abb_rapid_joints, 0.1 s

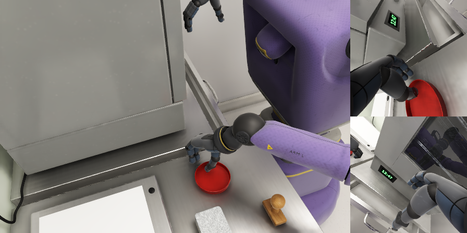R joints 126 28 -82 128 84 -98 99, 408 -71 1093, 0 0 -100, 100 0 0, 83, tips 17 -11 104, 26 92 107, 7 92 107. L joints 88 63 -87 113 69 -45 -12, 544 251 884, 31 17 -94, -47 88 0, 30, tips 17 -17 105, 26 -63 107, 7 -63 107. Torso joints 265. Camera 694 669 1551, -15 -66 -73, -95 30 -8
T_ROB_R: MoveAbsJ [125.6,27.9,-81.5,127.7,84.4,-98.5,98.6], vmax, fine, tool0;
T_ROB_R: g_MoveTo 82.6;
T_ROB_R: Set_thumb [16.7,-10.8,104.2];
T_ROB_R: Set_index [26.3,91.7,106.6];
T_ROB_R: Set_middle [7.2,91.7,106.6];
T_ROB_L: MoveAbsJ [88.1,62.6,-87.1,113.1,69.3,-45.5,-12.2], vmax, fine, tool0;
T_ROB_L: g_MoveTo 29.7;
T_ROB_L: Set_thumb [16.6,-17.3,105.4];
T_ROB_L: Set_index [26.3,-62.6,106.5];
T_ROB_L: Set_middle [7.2,-62.6,106.5];
Set_torso [265.2];

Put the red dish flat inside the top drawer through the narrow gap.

T_ROB_L: MoveAbsJ [87.4,62.4,-87.3,112.9,68.4,-44.9,-12.0], vmax, fine, tool0;
T_ROB_L: g_MoveTo 22.5;
T_ROB_L: Set_thumb [16.5,-20.0,105.4];
T_ROB_L: Set_index [26.3,-57.5,106.5];
T_ROB_L: Set_middle [7.2,-57.5,106.5];
